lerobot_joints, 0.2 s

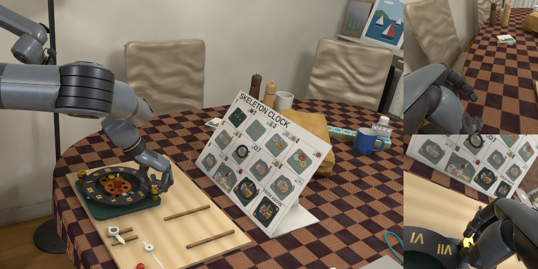R joints 84 75 -103 108 -130 61 -80, 543 -271 66, 0 -1 -100, 86 -51 1, 14, tips 17 32 123, 25 62 124, 6 62 124, -13 40 64. L joints 75 94 -82 131 -127 46 -65, 496 167 175, 18 -51 -84, -87 -48 10, 13, tips 16 -26 123, 25 -67 125, 6 -43 74, -13 -40 67. Torso joints 618. Base. Camera -12 -1092 736, 59 68 -44, 79 -61 11
{"right_j1.pos": 84.1, "right_j2.pos": 74.9, "right_j3.pos": -103.0, "right_j4.pos": 108.1, "right_j5.pos": -130.1, "right_j6.pos": 60.6, "right_j7.pos": -80.3, "right_grip.pos": 15, "right_thumb_x.pos": 16.9, "right_thumb_y.pos": 31.7, "right_thumb_z.pos": 122.7, "right_index_x.pos": 24.9, "right_index_y.pos": 62.3, "right_index_z.pos": 123.9, "right_middle_x.pos": 5.6, "right_middle_y.pos": 62.4, "right_middle_z.pos": 124.4, "right_ring_x.pos": -13.2, "right_ring_y.pos": 40.1, "right_ring_z.pos": 63.8, "left_j1.pos": 74.9, "left_j2.pos": 93.8, "left_j3.pos": -82.5, "left_j4.pos": 130.9, "left_j5.pos": -126.7, "left_j6.pos": 46.3, "left_j7.pos": -64.9, "left_grip.pos": 13, "left_thumb_x.pos": 16.3, "left_thumb_y.pos": -25.6, "left_thumb_z.pos": 123.4, "left_index_x.pos": 25.3, "left_index_y.pos": -66.9, "left_index_z.pos": 125.0, "left_middle_x.pos": 5.6, "left_middle_y.pos": -43.3, "left_middle_z.pos": 74.4, "left_ring_x.pos": -13.1, "left_ring_y.pos": -40.3, "left_ring_z.pos": 66.7, "t1.pos": 617.6, "forward.pos": 0.0, "left.pos": 0.0, "turn_left.pos": 0.0}

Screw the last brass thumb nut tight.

{"right_j1.pos": 84.1, "right_j2.pos": 65.9, "right_j3.pos": -101.0, "right_j4.pos": 100.5, "right_j5.pos": -122.2, "right_j6.pos": 78.4, "right_j7.pos": -60.0, "right_grip.pos": 0, "right_thumb_x.pos": 20.8, "right_thumb_y.pos": 61.9, "right_thumb_z.pos": 109.2, "right_index_x.pos": 23.9, "right_index_y.pos": 46.3, "right_index_z.pos": 118.0, "right_middle_x.pos": 5.6, "right_middle_y.pos": 46.0, "right_middle_z.pos": 116.7, "right_ring_x.pos": -13.1, "right_ring_y.pos": 40.1, "right_ring_z.pos": 61.5, "left_j1.pos": 75.0, "left_j2.pos": 93.9, "left_j3.pos": -82.4, "left_j4.pos": 130.9, "left_j5.pos": -126.5, "left_j6.pos": 46.3, "left_j7.pos": -65.0, "left_grip.pos": 14, "left_thumb_x.pos": 16.4, "left_thumb_y.pos": -25.5, "left_thumb_z.pos": 123.5, "left_index_x.pos": 24.7, "left_index_y.pos": -67.0, "left_index_z.pos": 125.0, "left_middle_x.pos": 5.6, "left_middle_y.pos": -43.3, "left_middle_z.pos": 74.5, "left_ring_x.pos": -13.1, "left_ring_y.pos": -40.3, "left_ring_z.pos": 66.8, "t1.pos": 616.5, "forward.pos": 0.0, "left.pos": 0.0, "turn_left.pos": 0.0}
